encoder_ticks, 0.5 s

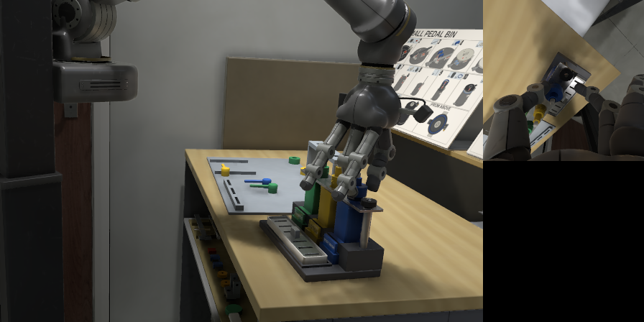R joints 56 54 -23 74 4 67 74, 296 -629 990, 0 0 -100, -100 -9 0, 45, tips 0 -37 176, 30 123 159, 0 32 178, -30 124 157. Torso joints 867. Base. Camera -450 -1146 1234, 64 73 -24, 76 -65 6
2680,2661,1784,2887,2093,2808,2892,45,0,-37,176,30,123,159,0,32,178,-30,124,157,867,0,0,2048

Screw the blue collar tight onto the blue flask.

2698,2614,1781,2980,2112,2754,2860,40,0,-31,175,30,125,157,0,32,178,-30,125,157,867,0,0,2047
